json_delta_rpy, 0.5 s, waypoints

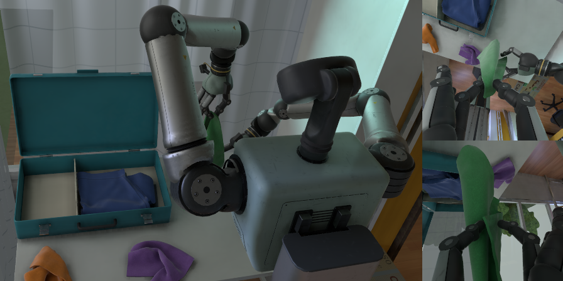R 514 11 333, -23 73 -65, -95 -30 1, 21, tips 0 -22 143, 23 101 130, 0 16 144, -23 100 131. L 508 65 566, 0 -1 -100, 26 -97 1, 0, tips 0 9 145, 23 -83 143, 0 -8 147, -23 -78 145. Base. Camera -588 480 1320, 75 -29 -59, -27 -96 13

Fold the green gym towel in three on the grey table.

{"right": {"position": {"x": 0.0, "y": 0.1, "z": 1.0}, "grip": 0.14, "thumb": {"thumb_x": 0.0, "thumb_y": 3.7, "thumb_z": 0.3}, "index": {"index_x": 0.0, "index_y": 1.4, "index_z": -0.6}, "middle": {"middle_x": 0.0, "middle_y": -3.1, "middle_z": 0.3}, "ring": {"ring_x": 0.0, "ring_y": 0.9, "ring_z": -0.4}}, "left": {"position": {"x": 0.1, "y": -0.1, "z": 0.2}, "thumb": {"thumb_x": 0.0, "thumb_y": -29.2, "thumb_z": -17.6}, "index": {"index_x": 0.0, "index_y": -4.6, "index_z": -3.4}, "middle": {"middle_x": 0.0, "middle_y": 41.9, "middle_z": -30.7}, "ring": {"ring_x": 0.0, "ring_y": 0.1, "ring_z": 0.1}}, "base": {"forward": 0.0, "left": -0.2, "turn_left": 0.0}}
